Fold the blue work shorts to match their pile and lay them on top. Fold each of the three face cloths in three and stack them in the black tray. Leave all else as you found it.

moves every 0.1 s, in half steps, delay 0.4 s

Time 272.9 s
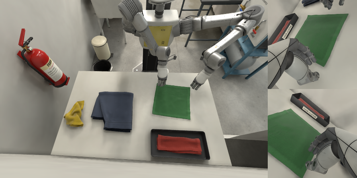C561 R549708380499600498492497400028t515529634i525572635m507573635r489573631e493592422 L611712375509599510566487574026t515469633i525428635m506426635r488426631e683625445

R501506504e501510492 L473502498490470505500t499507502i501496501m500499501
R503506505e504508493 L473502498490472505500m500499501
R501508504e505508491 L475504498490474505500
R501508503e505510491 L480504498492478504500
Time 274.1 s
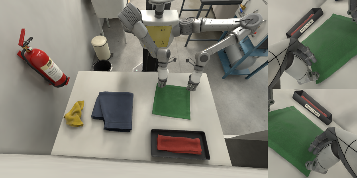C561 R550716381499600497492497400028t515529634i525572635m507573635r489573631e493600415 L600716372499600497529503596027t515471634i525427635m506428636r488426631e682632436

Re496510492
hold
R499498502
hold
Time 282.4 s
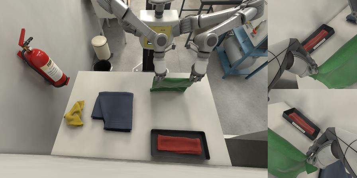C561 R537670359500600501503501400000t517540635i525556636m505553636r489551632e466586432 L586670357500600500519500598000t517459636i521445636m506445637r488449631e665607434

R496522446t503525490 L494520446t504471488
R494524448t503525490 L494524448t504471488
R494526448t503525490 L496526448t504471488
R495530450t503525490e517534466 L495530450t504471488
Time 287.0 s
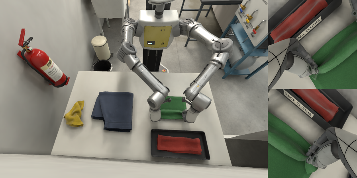C561 R533720321503588547503547412000t517540635i525555635m505553636r489551632e485641395 L582720318503588547517454587000t517459636i520445636m506446637r488449631e628639392

R499498504t503525490 Lt504471488
R498498506t503525490 Lt504471488
Rt503525490 Lt504471488
Rt503525490 Lt504471488
Rt503525490 Lt504471488
Rt503525490 Lt504471488
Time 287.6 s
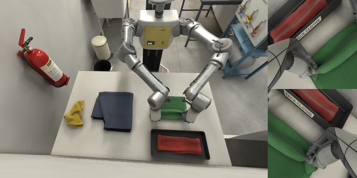C561 R533720321503588547503547412000t517540635i525555635m505553636r489551632e485641395 L582720319503588547517453587000t517459636i520445636m506446637r488449631e628639392

R498498506t503524491i498488495m501493496r500501500 L499498504t503472489i501515494m500509495r500499500
R498496508t501514494i499497497m501501498r500507501 L500498506t502484493i502507497m500501497r500492501
R498494508t499498498i500511500m501514500r500514500 L499496508t499501498i503490501m500488500r500481502
R499494508t498488500i500518501m500514500r500518501 L499494508t498511499i500488500m499486500r500481500
R499496508t498485501i500515500m500517500r500511499 L499494508t498514499i501482499m500484499r500487499
R498496508t498490501i500508500m500509500r500508499 L499494508t498511500i501488499m500491499
R497494510i500501500 L499494508t499504500i501494500m500496500
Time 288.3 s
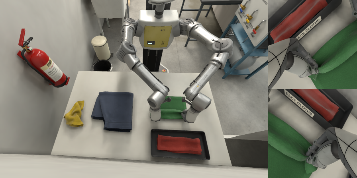C561 R533720322503588547503546411000t517541634i525557635m507556635r489556632e484640395 L582720319503588547517453587000t517459635i524445636m507444636r488444632e628638392

R497494510t500500499r500503500 L499494508
R499494510t500501500 L501496509t500499500
R499494508 L501496509m500501500
L500496506
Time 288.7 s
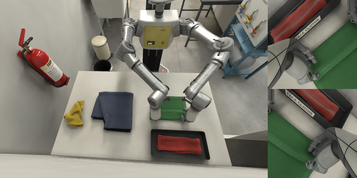C561 R533720323503588547503546412029t515528634i525573635m507573635r489571631e483639396 L582720320503588547517453587029t515472634i525427635m507427635r488427632e629637393

R498496506
hold
hold
R499492504 L499492504497500501500
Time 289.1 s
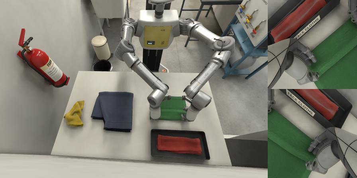C561 R533719324503588547503546411028t515529634i525573636m507573635r489573631e483638396 L583719321503588547517453587028t515471634i525427636m507427636r488427632e630636393

R501484504498500499500 L498484506
R500476506494500500500 L498474506494500500500
R499472508489500501500 L497470510492500499500
R498468512487500500500 L498466514489500501500e510472514
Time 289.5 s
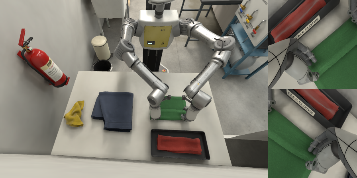C561 R533719324503588547503547412028t515529634i525573636m507573635r489573631e482637396 L583719321503588547517453587028t515471634i525427636m507428636r488427632e631636394

R501466517487500500500 L499468516487500502500
R500468519485500501500e489460515 L500468519485500501500
R502474521485500501500e490458518 L502472521483500501500
R500478519485500500500e491466516 L500478521485500500500
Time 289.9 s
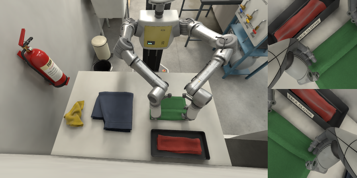C561 R533714325502591542503542409028t515529634i525573636m507573635r489573631e480631398 L582714322503590543518458589028t515471634i525427636m507428636r488427632e634631396

R499484516490500499500e493478510 L499486516489500501500
R497492510 L499492510
R498498506
R499500504500500500500
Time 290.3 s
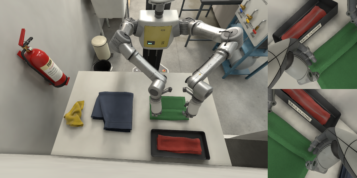C561 R533709328502595533503532405028t515529634i525573636m507573635r489573631e477622402 L583709325502595532518468593028t515471634i525427636m507428636r488427632e639624401

hold
R498496506497500501500 L498498506498500499500
R500498521491500501500 L501498523492500499500
R499498542485500501500 L503498543485500501500
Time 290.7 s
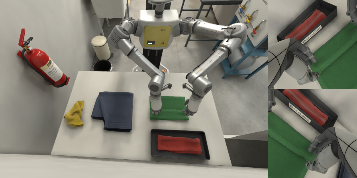C561 R533708329502596529503529404028t515529634i525573636m507573635r489573631e476620403 L583708326502596529518471594028t515471634i525427636m507428636r488427632e640623402

R501500563477500501500 L506500567477500501500
R500504578470500501500 L505504582472500502500
R501512582470500501500 L503510583472500504500
R500518573475500500500 L503518575473500504500
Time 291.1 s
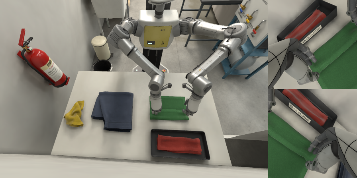C561 R533708331501597526503526403028t515529634i525573636m507573635r489573631e475615406 L583708329502597526518474595028t515471634i525427636m507428636r488427632e644621405

R499524554481500500500e477510499 L503524558480500502500e543530518
R500526538485500500500e486520491 L502528540487500502500e525530506
R500534521e493530483 L499536523494500500500e511530493
R499544510e497538478 L499544510e503536484
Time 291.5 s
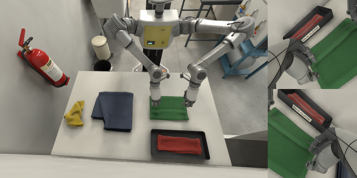C561 R534709346500600506502506400028t515529634i525573636m507573635r489573631e470608411 L584709343500600506518494598028t515471634i525427636m507428636r488427632e658623414

R499548502e502540475 L497548503500500500500e498534480
R497544501e501538477 L500544500e497532482
R497532501e501530484 L499532502e498524487
R499520504e501522490 L499520502e497518489
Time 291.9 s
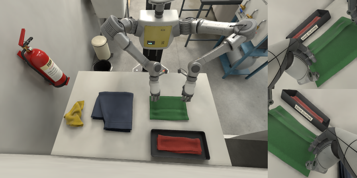C561 R534716352500600497502497400028t515529634i525573636m507573635r489573631e468613409 L584716350500600498518502598028t515471634i525427636m507428636r488427632e661629414

R499510504e500514494 L499510504e498510493
R497504501e499508496 L499504502
hold
Rt500499500
